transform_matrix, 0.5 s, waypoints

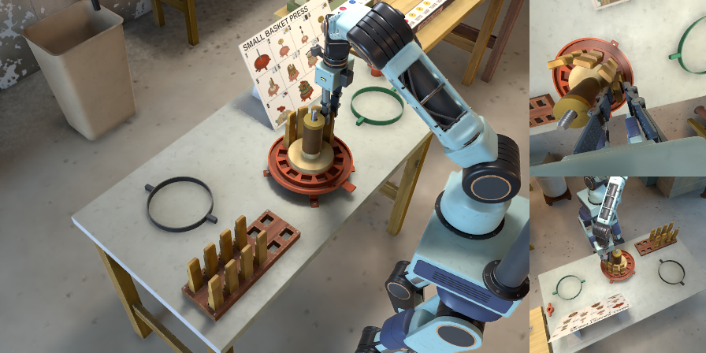R 468 -215 187, -1 -1 -100, -19 -98 1, 26. Base. Camera 77 817 1176, 33 -56 -76, -87 -50 -1
matrix: 0.981 -0.192 -0.005 0.468 -0.192 -0.981 -0.009 -0.215 -0.004 0.010 -1.000 0.187; gripper: 0.026
base: 0.000 0.000 0.000

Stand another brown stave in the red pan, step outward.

matrix: 0.999 -0.048 -0.002 0.463 -0.048 -0.999 -0.011 -0.202 -0.002 0.011 -1.000 0.248; gripper: 0.030
